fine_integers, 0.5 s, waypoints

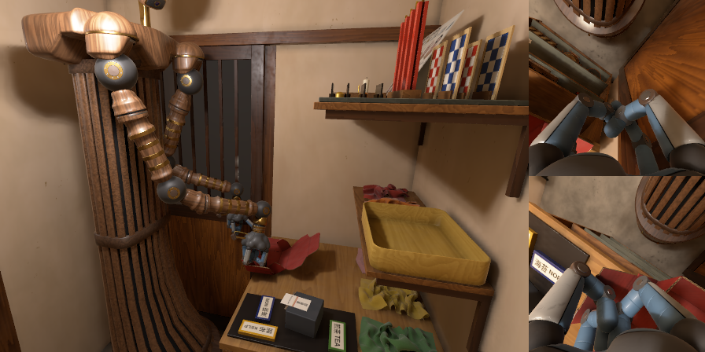R 478 -8 872, -8 -36 -93, 21 90 -37, 133, tips 0 -13 95, 3 2 81, 0 140 161, -15 -1 83. L 277 367 841, 2 0 -100, -99 11 -2, 111, tips 0 -10 124, -8 -6 139, 0 -140 160, 5 1 159. Base. Camera 814 -1074 1624, -25 93 -26, 97 26 2
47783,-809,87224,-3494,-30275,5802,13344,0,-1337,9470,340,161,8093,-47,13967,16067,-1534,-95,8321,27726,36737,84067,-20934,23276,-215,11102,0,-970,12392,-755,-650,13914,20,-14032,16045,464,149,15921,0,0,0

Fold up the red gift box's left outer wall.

47506,-1144,86772,-3711,-29973,6605,11863,0,-928,16213,1275,231,2709,-3,14083,16057,-1403,276,2353,27429,36693,74834,-21209,19839,-3115,13093,0,1100,16510,1253,-199,2692,30,-14036,16038,1465,-43,14814,7,-5,-3
